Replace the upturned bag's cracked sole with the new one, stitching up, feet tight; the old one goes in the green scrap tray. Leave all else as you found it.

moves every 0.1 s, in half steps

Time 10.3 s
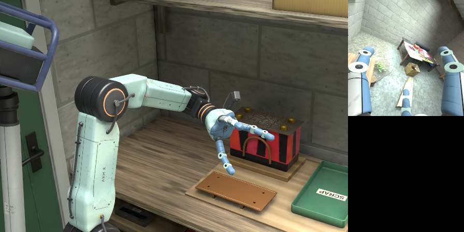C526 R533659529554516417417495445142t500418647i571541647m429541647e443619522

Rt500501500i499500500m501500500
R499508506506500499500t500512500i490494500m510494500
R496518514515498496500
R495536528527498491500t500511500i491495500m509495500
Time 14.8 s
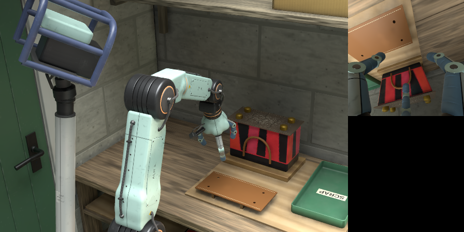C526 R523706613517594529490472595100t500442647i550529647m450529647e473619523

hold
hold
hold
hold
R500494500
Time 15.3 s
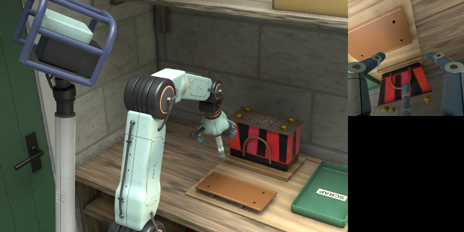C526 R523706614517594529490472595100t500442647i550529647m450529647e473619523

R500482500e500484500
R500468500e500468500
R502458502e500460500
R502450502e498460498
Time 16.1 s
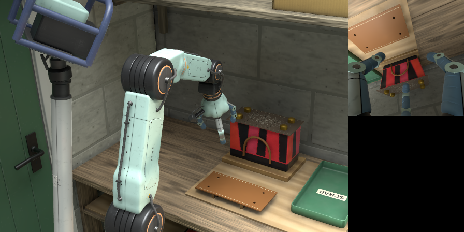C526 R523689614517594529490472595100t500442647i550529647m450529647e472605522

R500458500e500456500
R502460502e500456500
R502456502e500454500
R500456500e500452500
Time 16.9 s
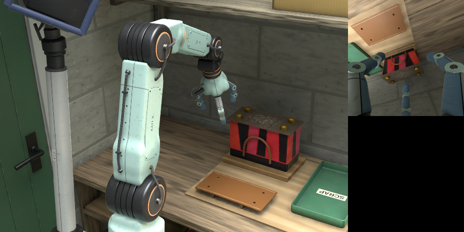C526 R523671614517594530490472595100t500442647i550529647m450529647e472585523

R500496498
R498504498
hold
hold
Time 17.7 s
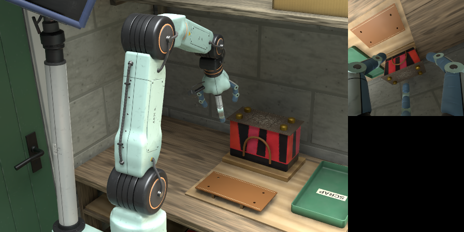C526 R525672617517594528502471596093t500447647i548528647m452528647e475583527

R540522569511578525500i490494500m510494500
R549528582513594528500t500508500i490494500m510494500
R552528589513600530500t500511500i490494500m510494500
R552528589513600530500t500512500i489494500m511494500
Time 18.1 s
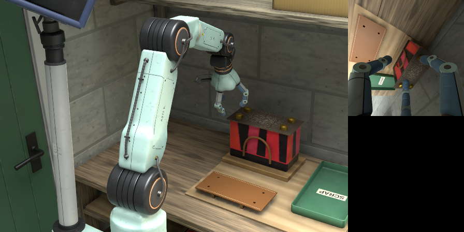C526 R534677633515596525565471571066t500459647i536520647m464520647e485591545

R552530589509600529500t500513500i489494500m511494500
R545536578499590526500t500505498i493496498m507496498
R537540563491576525500t500517494i480488492m520488492
R525532543488552519500t500506498i493496498m507496498
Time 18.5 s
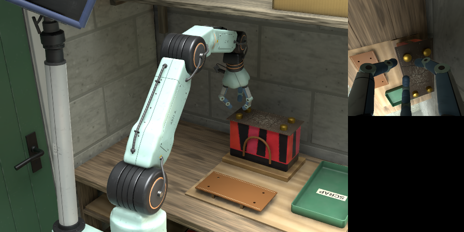C526 R544685650509598516598489514039t500472645i523514645m477514645e496609565

R515522524491530511500t500517495i481489492m519489492
R505510511496512503500t500499501i500500501m500500501
R502500502500504502500t500493503i508505504m492505504
R500498500
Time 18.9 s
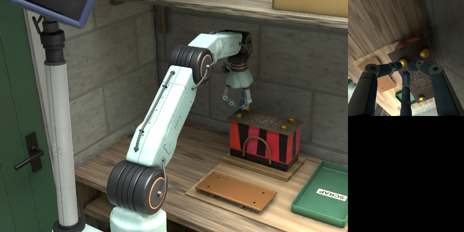C526 R546688653505599510600495500021t500479644i515508643m485508643e500618571

hold
R500500500500502500500t500498501
R500500500500522502500
R500502500499544506500
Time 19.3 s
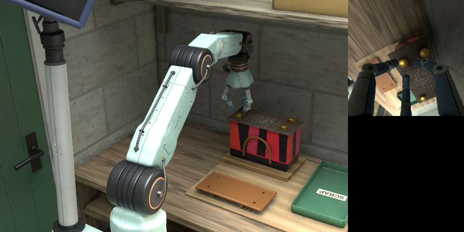C526 R546688653505599510600495493039t500472647i524514647m476514647e500618571

R498504500497570508500
R498506500497588510500
R498506500495596509500
R500508498495600509500
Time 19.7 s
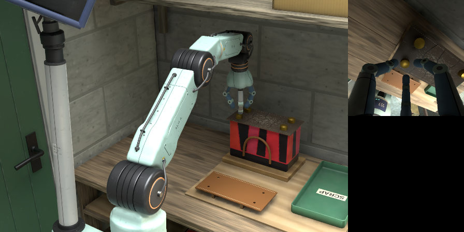C526 R545689652503600506583500445039t500472647i524514647m476514647e501621574

R500508498495602507500
R498510498495602505500
R498512500496600503500
R498514500498596502500
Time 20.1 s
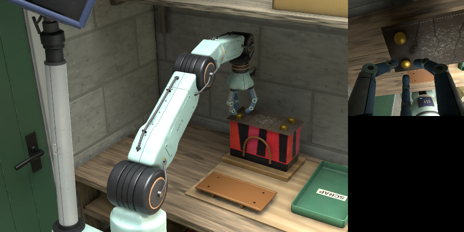C526 R545691652500600501514501401039t500472647i524514647m476514647e502625576

R500514500498582502500
R500510500498562500500
R500506500500534500500
hold
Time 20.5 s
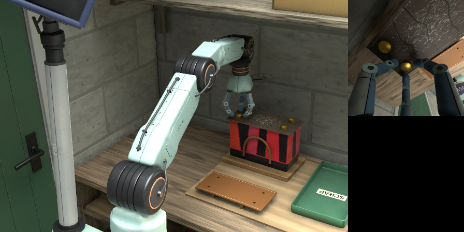C526 R545694652500600500468500405039t500472647i524514647m476514647e502626576

hold
R500500500500500500500
hold
R500502500
R500510502
R500518502
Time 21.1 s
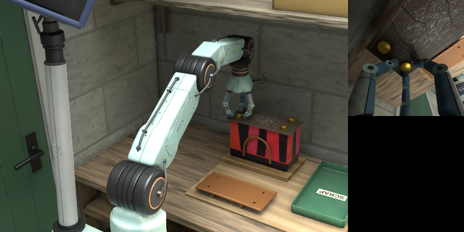C526 R545694652500600500468500405039t500472647i524514647m476514647e502626576

R500514502
hold
R500502500
hold
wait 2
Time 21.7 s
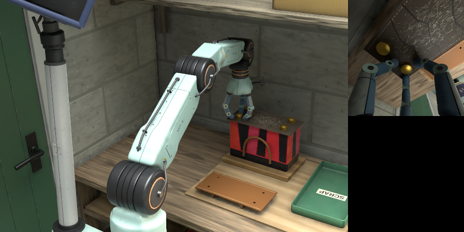C526 R545697652500600500468500405039t500472647i524514647m476514647e502627577

Rt500512500i490494500m510494500
Rt500504498i495497498m505497498
Rt500510496i488493495m512493495
Rt500514493i482489490m518489490
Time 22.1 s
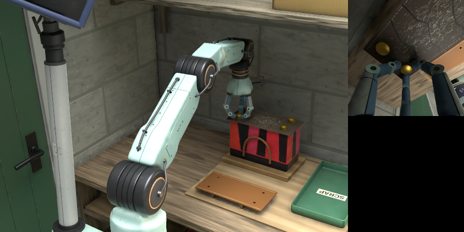C526 R545697652500600500468500405025t500479645i518510645m482510645e502627577

Rt500515494i481489490m519489490
hold
Rt500512495
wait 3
R497500496500496500500
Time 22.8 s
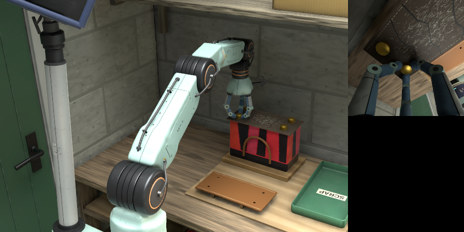C526 R545697652500600500468500405021t500482645i516509645m484509645e502627576

R488500484500488500500
R481500474500480500500
R474500465498476500500t500515493i482492491m517494491
R472500464498478500500
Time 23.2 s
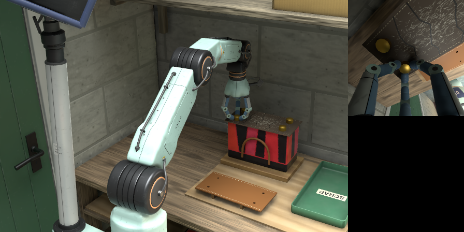C526 R541697648501600501482501402021t500479646i516507645m484506645e500619573

R474500467498478500500i483494492m517496492
R483500474498482502500
R493500487
R500500496
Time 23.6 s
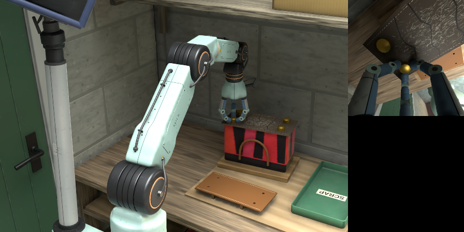C526 R539697645500600500491500400021t500480646i515509645m483507645e498615570

Rt500517493i484492492m518496492
hold
Ri484490491m519495491
hold
R501500494500494500500
R500500496500486500500
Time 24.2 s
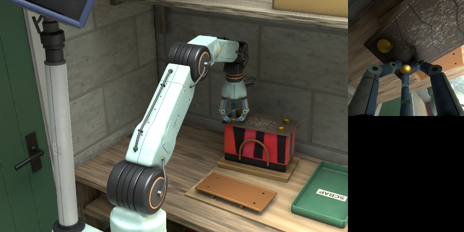C526 R539697645500600500493500400021t500481646i515509646m483507646e498615570

R500502496500474500500
R500502496500462500500
R500500496500446500500
R500500496500428500500
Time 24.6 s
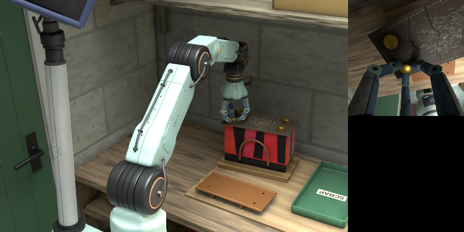C526 R539697645500600501520501402021t500481646i516509646m484508646e498615570

R500500496500434500500
R500502496498464500500
hold
hold
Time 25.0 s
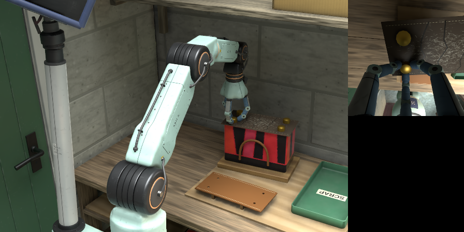C526 R539697644500600500549500413021t500481646i516509646m484508646e498615570

R500500496500500500500
hold
hold
R502502498500470500500
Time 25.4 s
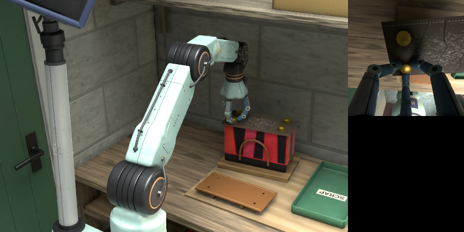C526 R539696644500600500549500413021t500481646i516509646m484509646e498615570

R502502498500438500500m517495491
R500500498500412500500
R500500498500394500500
R500500498500384500500
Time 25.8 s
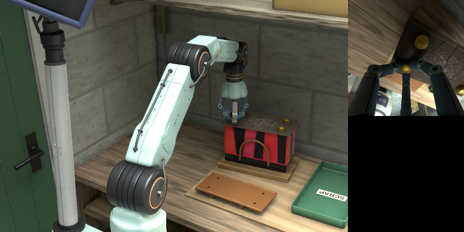C526 R539697644500600500590500457021t500482646i517509646m485509646e498615570

R502500498502384500500
R502500500502382500500
R502500500500380500500
R500500500500382500500t500513493i483490490m516493492
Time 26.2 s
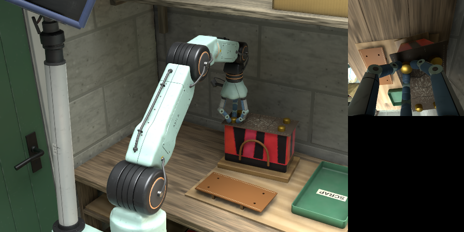C526 R539696644500600500595500531021t500482646i517509646m485510646e498615570

R500500500500382500500
R500500500502380500500
R500500500502380500500
R500500500500382500500
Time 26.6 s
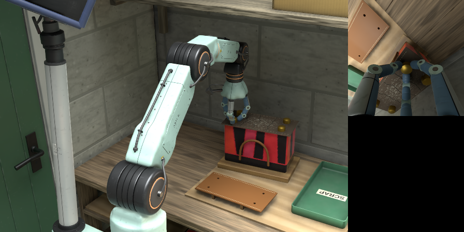C526 R539696644500600501525500597021t500483645i517510646m484510646e498615569

R500500500500384500500
R500500500500382500500
R500500500500382500500
R498500500500380500500
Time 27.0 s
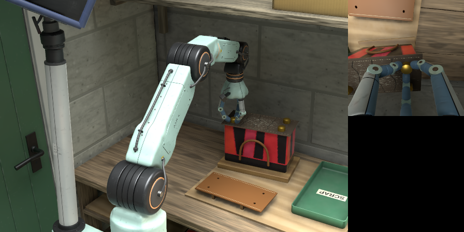C526 R539696644500600500443500582021t500483645i516510646m484510646e498615570

R498500500500380500500
R498500500502384500500
R498500500502382500500
R498500498500384500500
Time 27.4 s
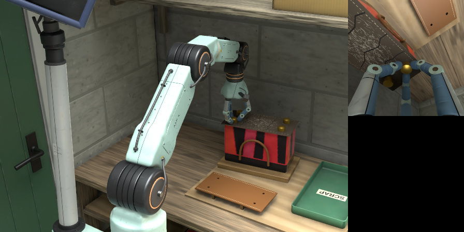C526 R539696644500600500400500508021t500482645i516510646m484510646e498615570

R498500498500382500500
R498500498500382500500
R498500498500392500500
R498500498500432500500
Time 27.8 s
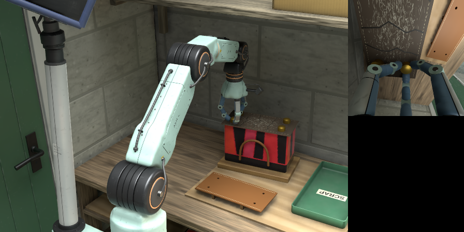C526 R539696644500600500429500430021t500482645i516509646m484509646e498615570

R500500498500474500500
hold
hold
R500496498500504500500t500510495i487493493m513496494
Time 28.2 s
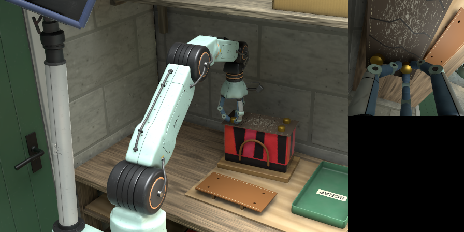C526 R539696644500600500437500422021t500482645i516509646m484509646e498615570

R500492498500508500500t500503498i496497498m505498498
R500490498500526500500t500499500i501500500m499500500
R500488500500550500500t500497500i503502500m497501500
R500490500500582500500t500495500i504503500m496502500
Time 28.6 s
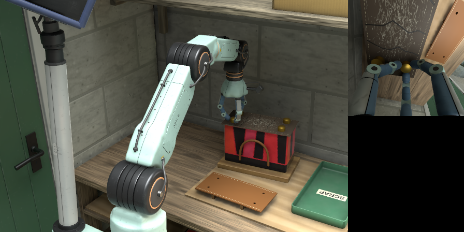C526 R539695644500600500423500436024t500480646i518510646m482510646e498615570

R500498502500606500500t500493501i505504500m494503500
R500502502498616500500t500495501
R500500500498616500500
R500500500500618500500t500499500
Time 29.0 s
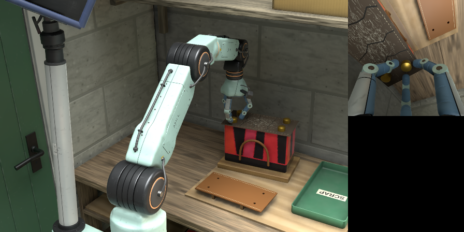C526 R539694644500600500400500502036t500474646i522513646m478513646e498615570

R500500500500616500500t500499500
R500500500498616500500i501500500
R500500500498618500500
R500500500500618500500
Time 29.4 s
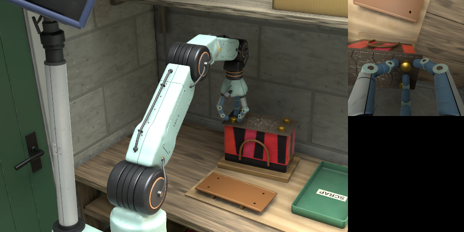C526 R539694644500600500437500578037t500473646i523513646m477513646e498615570

R500500500500616500500
R500500500500618500500
R500500500500620500500
R500500500500618500500
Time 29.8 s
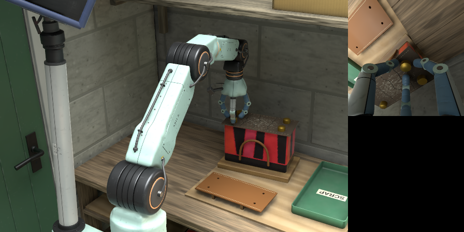C526 R539694644500600500530500595038t500473646i523513646m477513646e498615570

R500500500500618500500
R500500500500618500500
R500500500500616502500
R500500500500616502500
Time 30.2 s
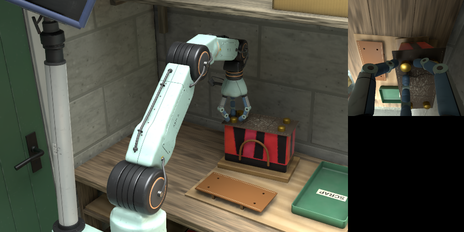C526 R539694644500600500592500538038t500473646i523513646m477513646e498615570

R500500500498618500500
R500500500498618500500
R500500500500618500500
R500500500500618500500
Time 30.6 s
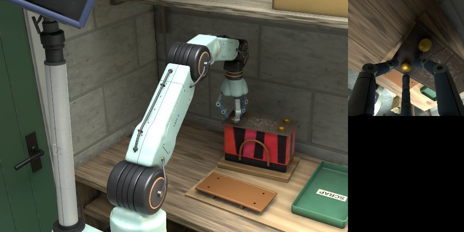C526 R539694644500600500588500453038t500473646i523513646m477513646e498615570

R500500500500618500500
R500500500498618500500
R500502500498616500500
R500508500500616500500
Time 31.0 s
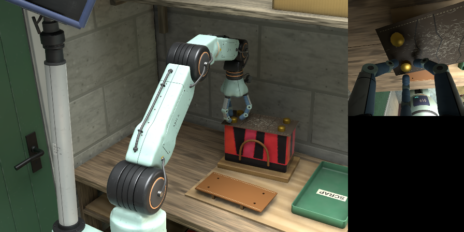C526 R539695644500600500520500402038t500473646i523513646m477513646e498615570

R500512500500610500500
R500508500498568500500
R500504500498524500500
hold
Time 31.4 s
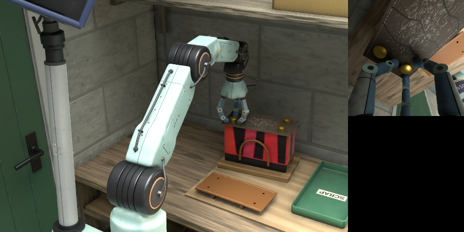C526 R539696644500600500469500405038t500473646i523513646m477513646e498615570

hold
Rt500505500i496498500m505497500
R500500500500498500500t500511500i490495500m510494500
R500500500500496500500
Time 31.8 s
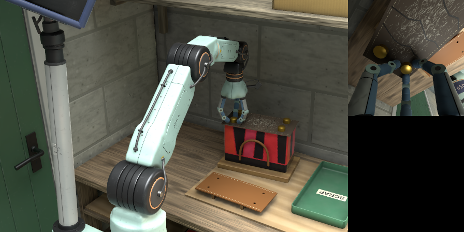C526 R539696644500600499469499405026t500480647i519511646m482510647e498615570

R500500500500494500500t500503499i496498499m504498498
R500500500500482500500t500505497i493496496m509495495
R500500500502464500500t500509495i489493493m513493492
R500498500502430500500t500507497i492494495m510495495
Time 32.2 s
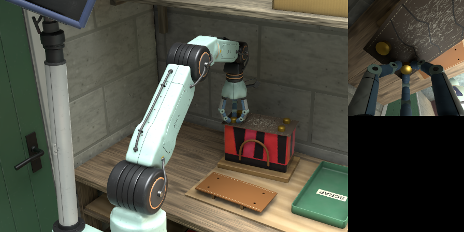C526 R539697644500600500489500401022t500482646i516510646m483509646e498615570

R500498500500400500500
R500498500500384500500i492494496m510495495
R500496500502382500500t500508496i490494495m512495494
R500496500502380500500t500509496i489493494m513494493
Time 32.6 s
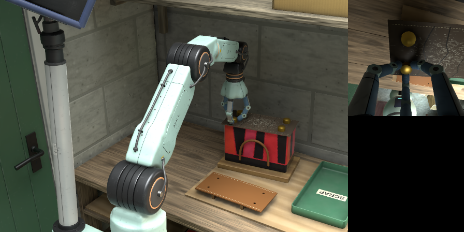C526 R539696644500600500568500426022t500482646i516510645m483509646e498615570

R500498500502380500500i488492494m514493493
R500498500502380500500
R500496500500382500500m514494493
R500498500500380500500
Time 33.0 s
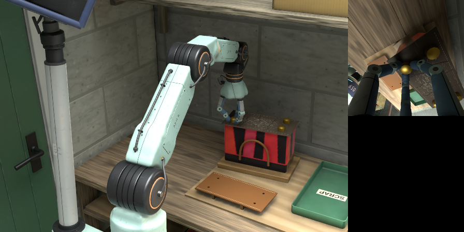C526 R539696644500600500600500506021t500482646i516510646m483509646e498615570

R500498500502380500500
R500496500502380500500
R500498500500382500500
R500498500500382500500
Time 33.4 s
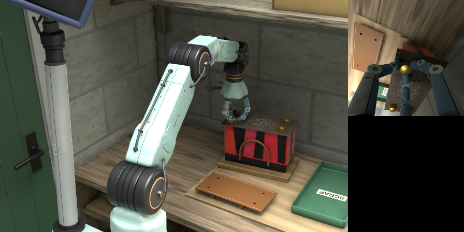C526 R539696644500600500558500582021t500482646i516509646m483509646e498615570

R500496500500380500500
R500496500502382500500
R500498502502382500500
R500498500500382500500
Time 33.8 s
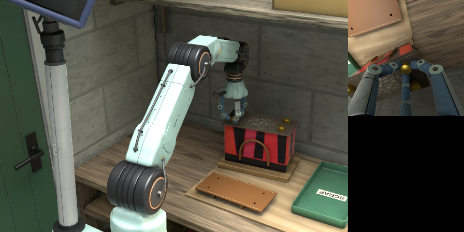C526 R539696644500600500474500597021t500481646i516509646m484509646e498615570

R500498500500380500500
R500498500500380500500
R500496500502382500500
R500496500502380500500
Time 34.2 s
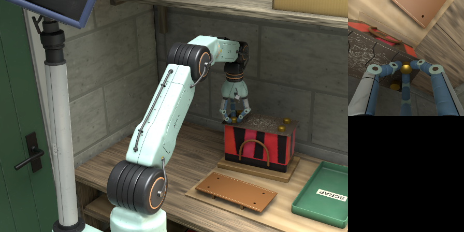C526 R539696644500600500414500550021t500481646i517509646m484509645e498615570

R500498500500382500500
R500498500500380498500
R500496500502380500500
R500498500502380500500
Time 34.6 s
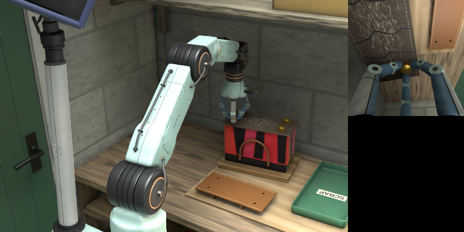C526 R539696644500600500411500455021t500482646i517509646m484509646e498615570

R500498500500390500500
R500498500500430500500
R500498500
Rt500508496i490493494m510495495
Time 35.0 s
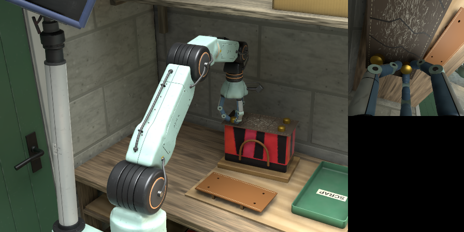C526 R539696644500600500437500422021t500482646i517509646m484509646e498615570

Rt500506498i492494496m508496497
hold
hold
R500496500t500506497
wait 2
R498494500t500505498i494496497m506497497
R500492500500506500500t500502499i498499499m502499499
R500490500500526500500t500499500i501501500m499501500
